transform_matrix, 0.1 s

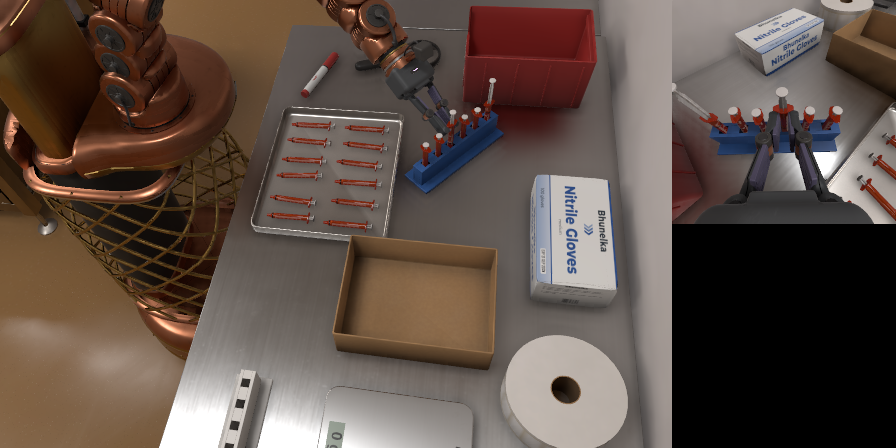R 678 -85 88, 66 -56 -50, -65 -76 0, 9. Camera 690 -856 932, -17 53 -83, 98 17 -9
matrix: 0.375 -0.652 0.659 0.678 -0.326 -0.758 -0.564 -0.085 0.868 -0.004 -0.497 0.088; gripper: 0.009

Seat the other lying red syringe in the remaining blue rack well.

matrix: 0.376 -0.651 0.659 0.678 -0.326 -0.759 -0.564 -0.084 0.867 -0.003 -0.498 0.082; gripper: 0.007
